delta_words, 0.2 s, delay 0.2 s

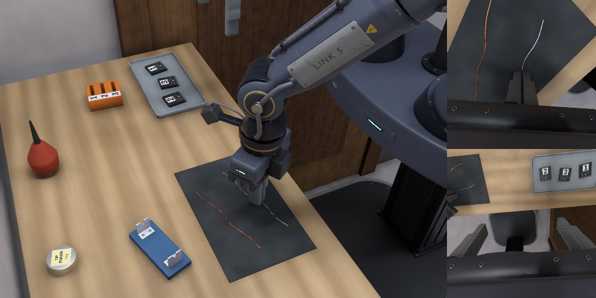R -9 397 751, 0 100 0, -41 0 91, 110. L 60 617 530, 0 100 0, 56 0 83, 1. Camera 631, 0 69 72, 100 -1 0

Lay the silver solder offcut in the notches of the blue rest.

R right 0 tipaway 0 L up 23 tipaway 0 open 4
